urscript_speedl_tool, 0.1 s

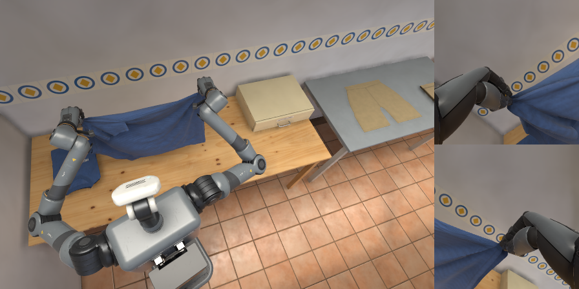R -7 882 789, -13 90 41, -26 -43 87, 0, tips 14 43 123, 23 45 123, 6 53 124, -13 47 121. L -532 922 623, -12 90 41, 26 43 -87, 0, tips 17 -43 124, 24 -58 123, 6 -52 126, -13 -49 120. Base. Camera 2379, 7 87 49, 100 -8 0

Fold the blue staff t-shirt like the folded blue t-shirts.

speedl(in_tool([-0.026, -0.005, 0.001, 0.00, 0.00, 0.00]), a=5) # right
rq_move(255) # right
set_thumb([0.000, 0.000, 0.000]) # right
set_index([0.000, 0.000, 0.000]) # right
set_middle([0.000, 0.000, 0.000]) # right
set_ring([0.000, 0.000, 0.000]) # right
speedl(in_tool([0.000, 0.000, 0.000, 0.00, 0.00, 0.00]), a=5) # left
rq_move(255) # left
set_thumb([0.000, 0.000, 0.000]) # left
set_index([0.000, 0.000, 0.000]) # left
set_middle([0.000, 0.000, 0.000]) # left
set_ring([0.000, 0.000, 0.000]) # left
set_base([0.000, 0.000, 0.00])
